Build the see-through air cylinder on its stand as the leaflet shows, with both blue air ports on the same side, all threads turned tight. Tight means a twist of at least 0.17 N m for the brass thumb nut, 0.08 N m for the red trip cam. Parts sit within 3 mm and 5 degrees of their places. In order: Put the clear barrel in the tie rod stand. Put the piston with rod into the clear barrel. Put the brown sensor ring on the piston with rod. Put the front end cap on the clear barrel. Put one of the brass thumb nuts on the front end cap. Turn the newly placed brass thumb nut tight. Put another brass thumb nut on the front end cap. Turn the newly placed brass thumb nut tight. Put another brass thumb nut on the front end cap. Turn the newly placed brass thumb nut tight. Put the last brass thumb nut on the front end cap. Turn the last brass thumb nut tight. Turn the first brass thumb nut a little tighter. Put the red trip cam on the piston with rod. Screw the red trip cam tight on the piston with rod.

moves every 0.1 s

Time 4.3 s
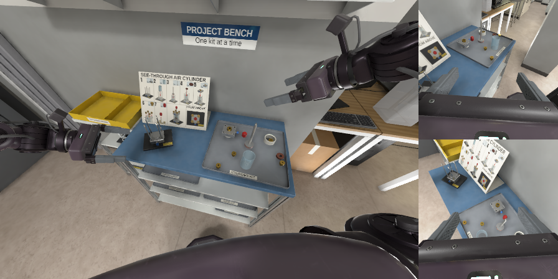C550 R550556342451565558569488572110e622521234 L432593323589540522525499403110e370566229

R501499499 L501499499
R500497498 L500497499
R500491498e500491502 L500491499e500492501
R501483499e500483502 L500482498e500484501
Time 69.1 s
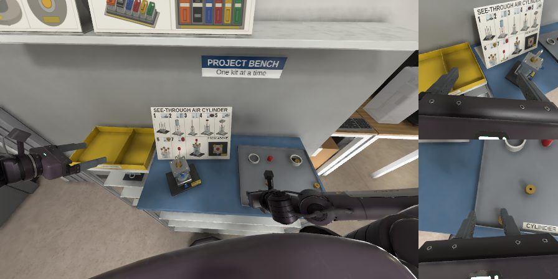C549 R551655302495587549599500510046e627557264 L401601321543557570585500448110e374552196

R529510478500501500500e509492463
R523507483
R515504489
hold
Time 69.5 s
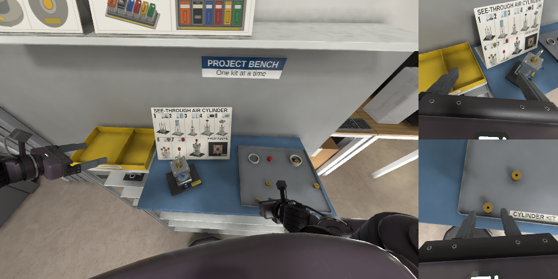C549 R559659296495587549600500510046e629555251 L401602322543557570585500448110e374552197

R501500499
Re499500508
Re499499510
Re499500507
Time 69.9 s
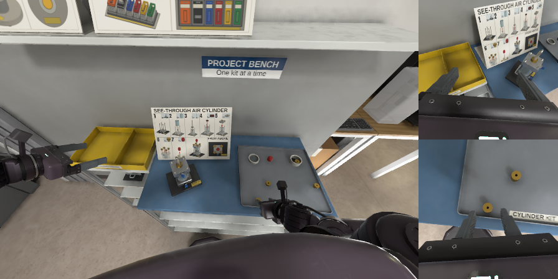C549 R559659296495587550600500510046e629555251 L401602321543557570585500448110e374552197

Re499500507
Re499500507
R500500499
R499501499e499500509 Le500500500
hold
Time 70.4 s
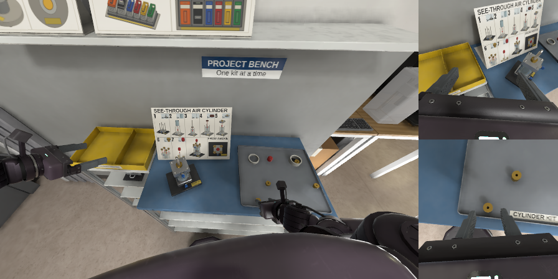C549 R559659296495587549600500510046e629555253 L401602321543557570585500448110e374552197

hold
hold
hold
R500505501500501500500
R500512505
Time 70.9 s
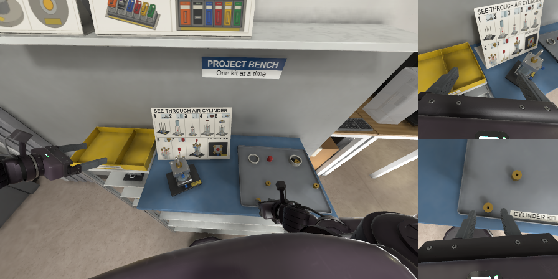C549 R559660296496587550600500509046e629556255 L401602321543557570585500448110e374552197

R499518509
R499520511
R499518508e493512518
R500515504e495512510
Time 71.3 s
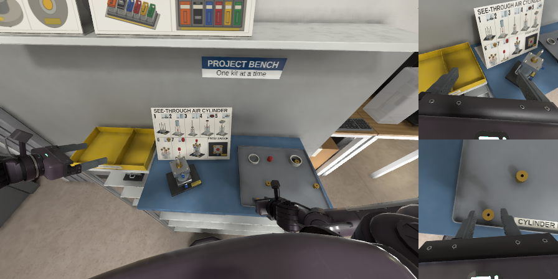C550 R558668300496587550600500509046e626561264 L401602321543558570585500448110e374552196

R500513501e496511507
R500510501
R500506501
hold
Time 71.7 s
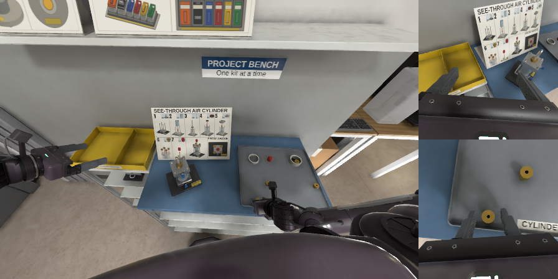C549 R558673302496587549600500509046e625564267 L401602321543557570585500448110e374552197

hold
R501499499500500500460
R501499498500500500460
R501499499501500500460
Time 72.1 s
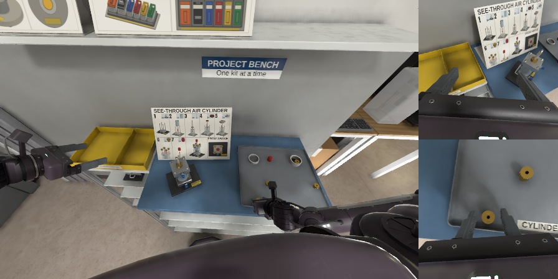C549 R558673302496587549600500509046e625564267 L401602321543557570585500448110e374552197

R501500499
R500500499500500500461
hold
hold
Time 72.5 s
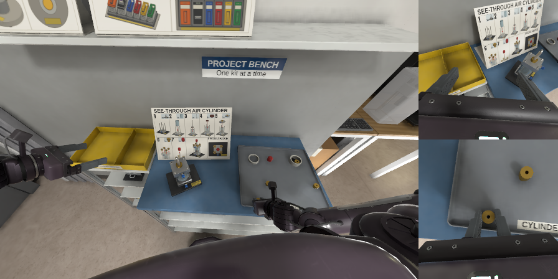C549 R558673302496587550600500509023e625564267 L401602321543557570585500448110e374552197

hold
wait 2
R500491499
R499483501
R492480505500498500500
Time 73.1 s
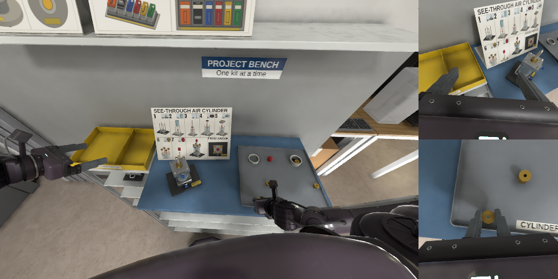C550 R558669302496587550600500509023e626562265 L401602321543557570585500448110e374552196

R484481511500496500500
R474481519500494501500
R467480524500491501500
R464480527500490500500
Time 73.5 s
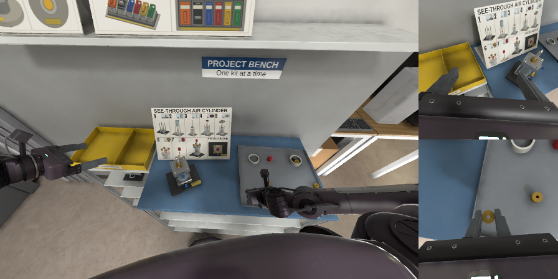C549 R547661310490586549598501518023e625561269 L401602321543557570585500448110e374552197

R464480527500491500500e483510534
R464479525499491499500e480511539
R463478522499490499500
R462476519500489499500
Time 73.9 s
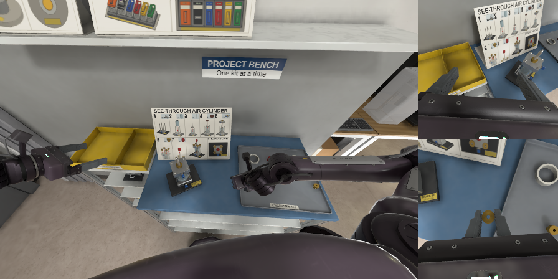C550 R531652322483587547595500533023e617566284 L401602321543557570585500448110e374552196

R460474514500488500500
R459473508500488500500
R458473502500487500500
R457474499500486500500e466492530
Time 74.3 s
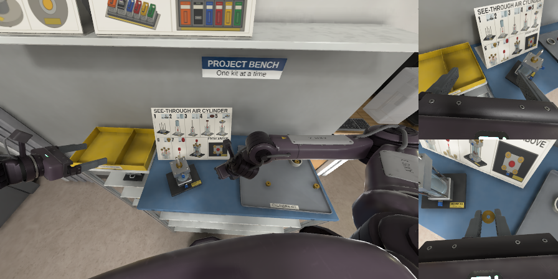C550 R512640326475587543587500550023e604566299 L401602321543557570585500448110e374552196

R456476498500485500500
R453481498500485500500
R452487498500484500500
R453493498501484500500
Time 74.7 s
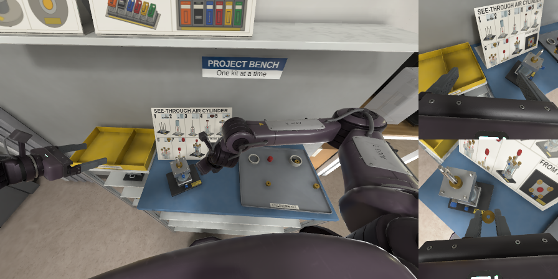C550 R491632326466587536573500569023e589563310 L401602321543557570585500448110e374552196

R457497499501486501500
R469500500500490501500
R481500499500493500500
R492500499
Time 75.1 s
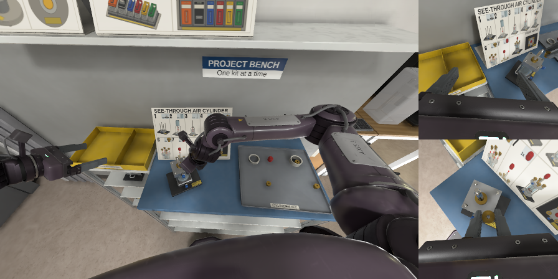C550 R476632326461587530560500580023e578564314 L401602321543557570585500448110e375552196

R499499499500499501500
hold
hold
hold
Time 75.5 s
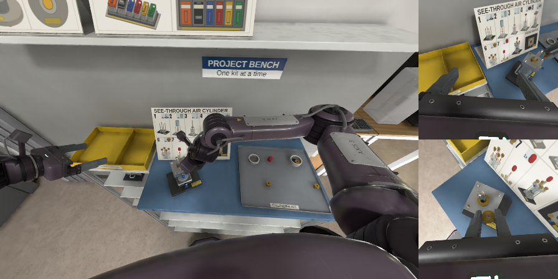C550 R476632327460586530559500580023e578565314 L401602321543557570585500448110e374552196

hold
hold
R502499499
hold
hold
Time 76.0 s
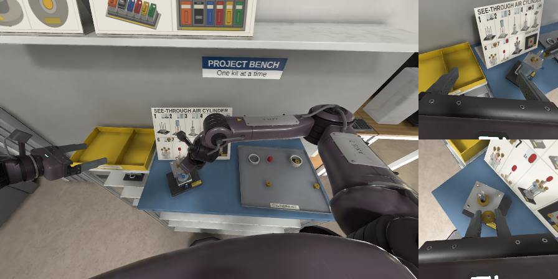C550 R476632327460587530560500580023e578565314 L401602321543557570585500448110e374552196

hold
R501503500
R501507500
R501508499
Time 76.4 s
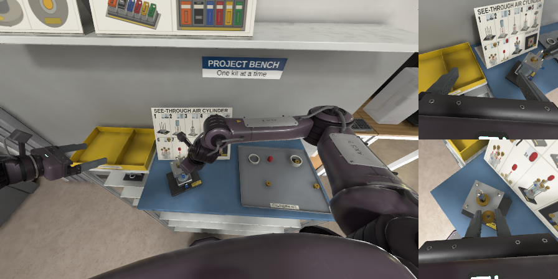C550 R476634327460587530560500580023e578565314 L401602321543557570585500448110e374552196

R501506499
R501505499
R501504499
R501502499
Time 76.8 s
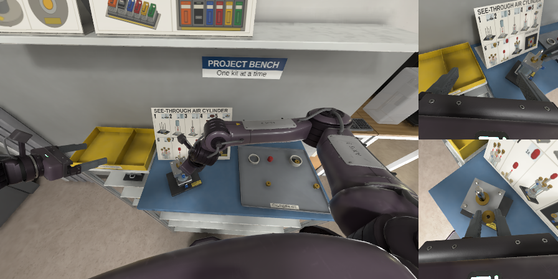C550 R476636327460586530560500580023e578567314 L401602321543557570585500448110e374552196

hold
hold
R501501499500500500510
R501501499500500500507
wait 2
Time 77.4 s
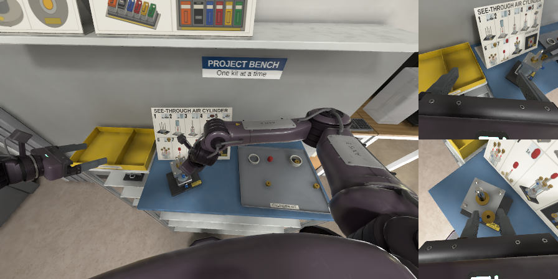C550 R476636327460587530560500580033e578567314 L401602321543557570585500448110e374552196

R501500500500500499500
R502499499499500498500
R502499499497500496500
R501499499495500493500
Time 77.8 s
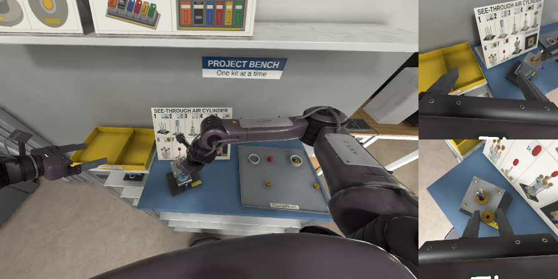C550 R476637327464589527559500580030e575566315 L401602321543557570585500448110e374552196

R501499498493500490500
R502499498491500488500e469482508
R502499498490500487500e469475508
R503498499491500487500e466476505
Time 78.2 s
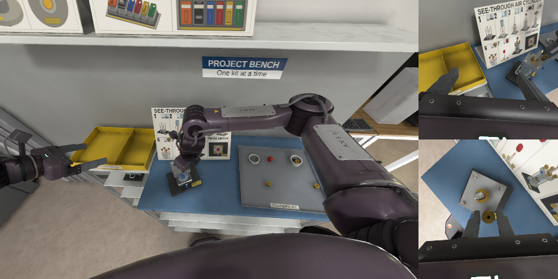C550 R476637326481597514559500581030e564559318 L401602321543557570585500448110e375552196

R503498498491500487500e466477503
R503499498492500488500e468478501
R503499498493500490500e472482499
R502498499495500493500
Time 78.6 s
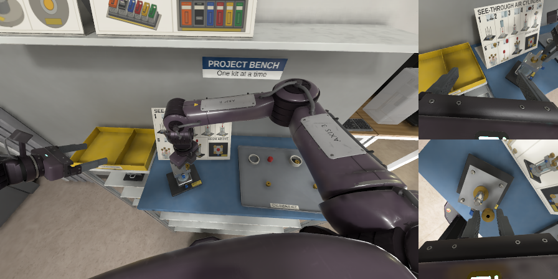C550 R477637326497600502559500581030e551551319 L401603321543557570585500448110e375553196

R502499499497500496500e485492498
hold
hold
hold
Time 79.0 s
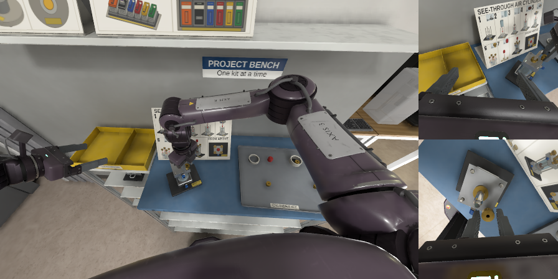C550 R477636326500600500559500581030e548548318 L401602321543557570585500448110e375552196

hold
Re496497499
R501500499500497500500e494489498
R501499498500480500500e491476496
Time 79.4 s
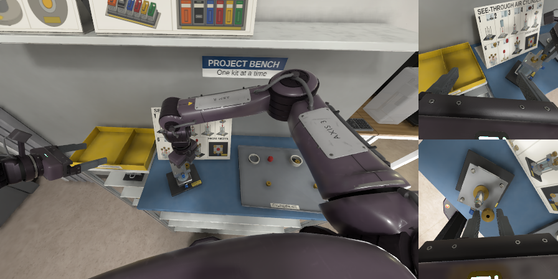C550 R477636326500600500554500584030e547545318 L401602321543557570585500448110e375552196

R502499499500463500500
R502499499500455500500e492483496
R502500499500453500500
R501499500500453500500
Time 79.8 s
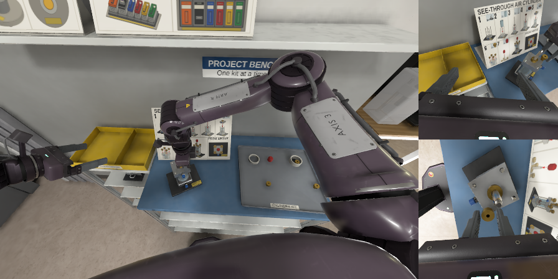C550 R477636326500600500489500599030e544536316 L401602321543557570585500448110e375552196

R501499499500453500500e494492497
R502499499500453500500
R502499499499453500470
R502499499499453500500
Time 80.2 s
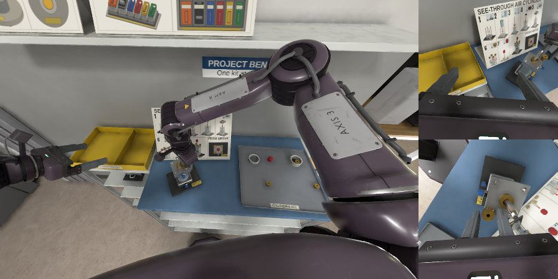C550 R477636326500600500426500567030e543532315 L401602321543557570585500448110e375552196

R501499499500457500500
R501499499500473500500
hold
hold
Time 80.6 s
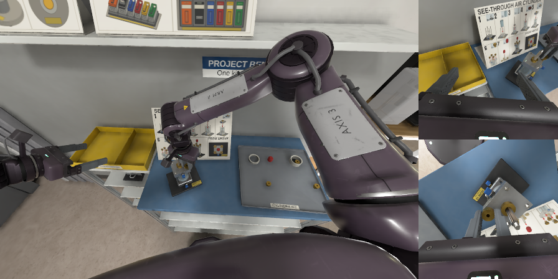C550 R477636326500600500408500540023e541528313 L401602321543557570585500448110e375552196

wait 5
R502499499
hold
hold
R502499499500521500500
R502499499500543500500
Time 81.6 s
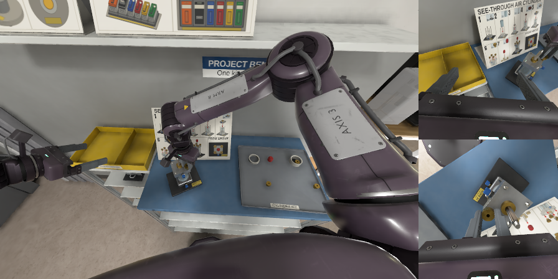C550 R477636326500600500414500552023e542529314 L402602321543557570585500448110e375552196

R502499499501551500500
R502499499501551500500
R502499499500551500500
R502499499500551501500
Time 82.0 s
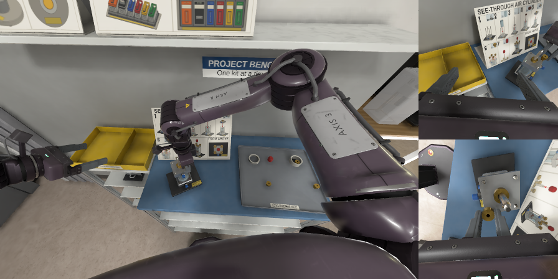C550 R477636326500600500475500597023e545536316 L402602321543557570585500448110e375552196

R502499499501551500500
R502499499500551500500e499506501
R502499499500551500500e499501500
R502499500501551500500e497497499
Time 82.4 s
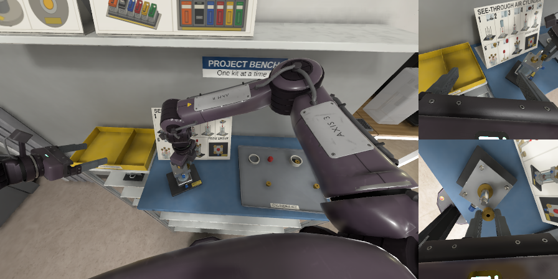C550 R477636326500600500551500586023e546540317 L402602321543557570585500448110e375552196

R502499500501551500500e496499499
R502499500501551500500e495499499
R502499500500551500500
R502499500500551500500e495498499
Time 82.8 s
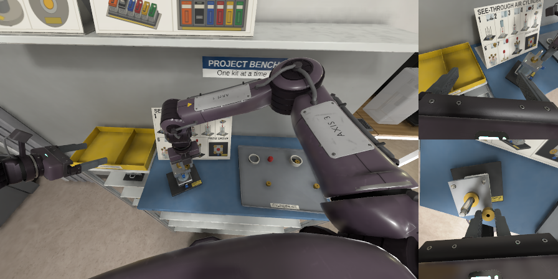C550 R477636326500600500597500526023e546540317 L402602321543557570585500448110e375552196

R502499500501551500500
R502499500501551499500e495499499
R502499500500551499500e497502500
R503499500500551500500e496498499
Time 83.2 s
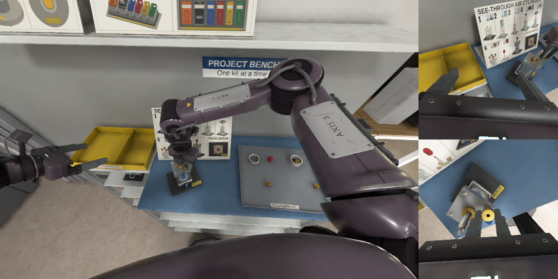C550 R477636326500600500587500450023e546540317 L402602321543557570585500448110e375552196

R503499500500551500500
R503499500500551499500e495499499
R503499500500551499500
R503499500501551500500e497497499
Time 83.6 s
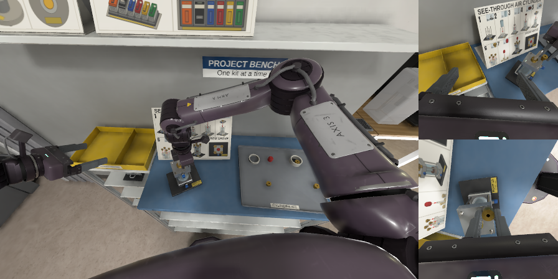C550 R477636326500600500527500404023e546540317 L402602321543557570585500448110e375552196

R503499500501551500500
R503499499500551499500e495498499
R503499499500551500500
R503499499500547500510e496498499
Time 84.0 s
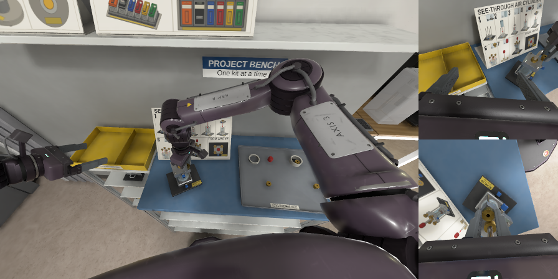C550 R477636326500600500451500413023e547540317 L402602321543557570585500448110e375552196

R503499499500529500507
R503499499500510499500
hold
hold
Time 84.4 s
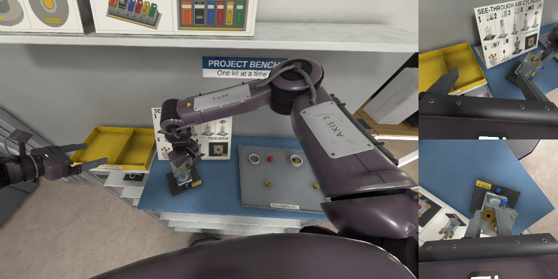C550 R477636326500600500430500429031e546539317 L402602321543557570585500448110e375552196

hold
R501500498500496500500
R500500499500478500500e495493498
R500499499500459500500
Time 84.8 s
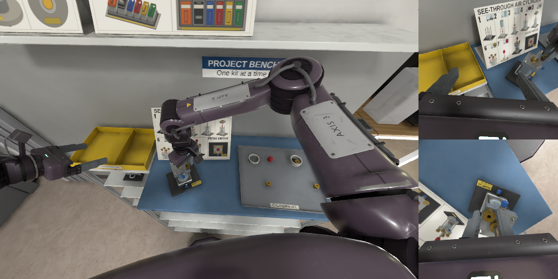C550 R477636326500600500441500419030e545538317 L401602321543557570585500448110e375552196

R501499499500451500500e492484495
R502500499500449500500
R502499499500449500500
R502499498500449500500
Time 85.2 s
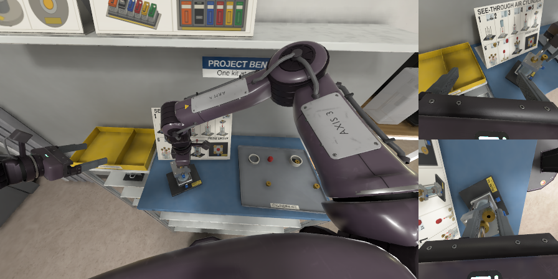C550 R477636326501600500513500401030e542532315 L401602321543557570585500448110e375552196

R502499499500449500500e491485493
R501499499500449500500
R501499499500449501500
R501499499499449501500e490486492
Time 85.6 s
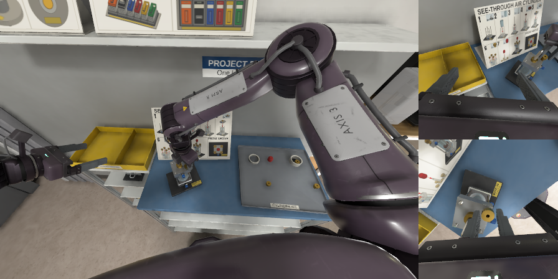C550 R477636326500600500579500439030e540525312 L401602321543557570585500448110e375552196

R502499500500449500500
R501499499500449500500e491491493
R501499499500450500500e495498497
R501499499500449500500e498501500
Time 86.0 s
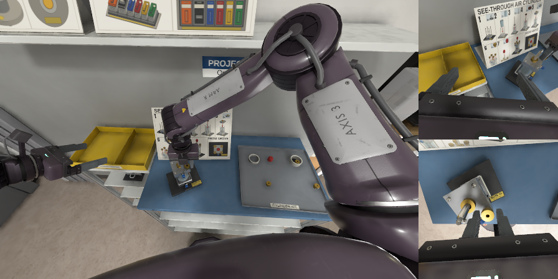C550 R477636326500600500599500512030e536520309 L401602321543557570585500448110e375552196

R502499499500449500500e500503502
R502500500500449501500
R501500499500449501500e497500499
R501499499500449500500e499503501
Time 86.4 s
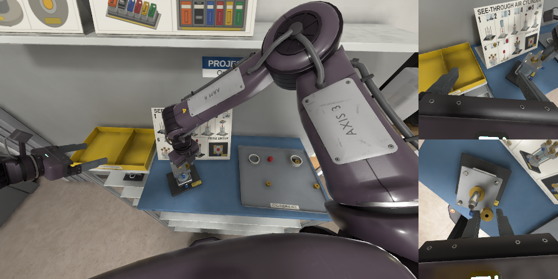C550 R477636326500600500562500579030e536520309 L401602321543557570585500448110e375552196

R501499499500449500500e497502500
R501499499500449500500e497500499
R502499499500449500500e498503501
R502500499500449500500e498503501
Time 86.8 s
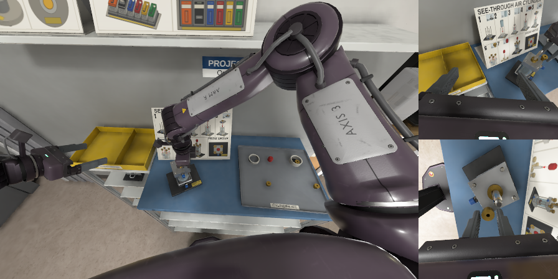C550 R477636326500600500488500599030e536520309 L401602321543557570585500448110e375552196

R501500499500449500500e497500499
R501499499500449500470e497502500
R501499499500449500500e499502501
R502499499500453500500e498501500
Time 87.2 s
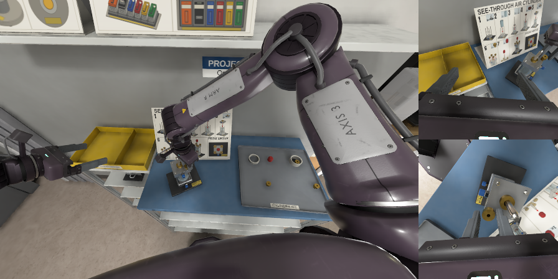C550 R477636326500600500422500562026e536520309 L401602321543557570585500448110e375552196

R502499499500471500500
R502499499500490500500
hold
hold
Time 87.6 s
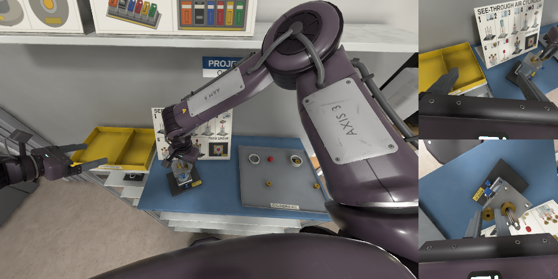C550 R477636326500600500408500540023e536520308 L402602321543557570585500448110e375552196

hold
hold
R502499499500522500500
R502500499500544500500
R502500499500550500500
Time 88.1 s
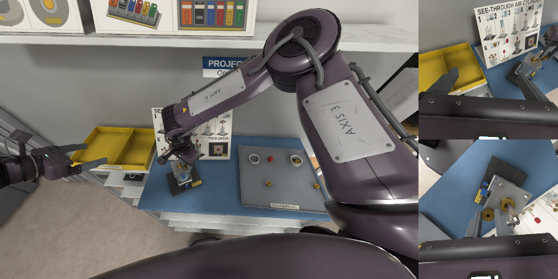C550 R477636326500600500426500567023e538523310 L402602321543557570585500448110e375552196

R502500499500551500500
R502500499500551500500
R502500499500551500500
R501500499500551501500
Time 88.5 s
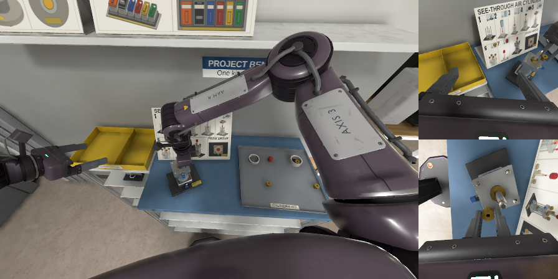C550 R477636326501600500494500600023e542530314 L402602321543557570585500448110e375552196

R501500499500551501500
R501500499500551500500e502513504
R501500500500551500500
R502500500500551500500
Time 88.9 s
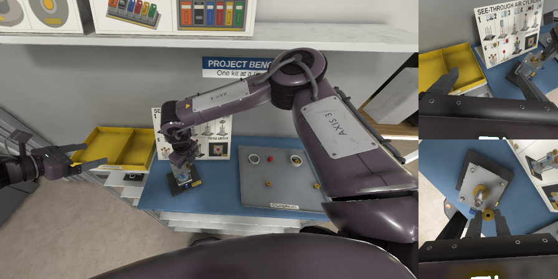C550 R477636326500600500566500575023e544536316 L401602321543557570585500448110e375552196

R502500500501551500500
R502500500501551500500e499507501
R502500500500551500500e498502500
R502500500500551500500e498501500
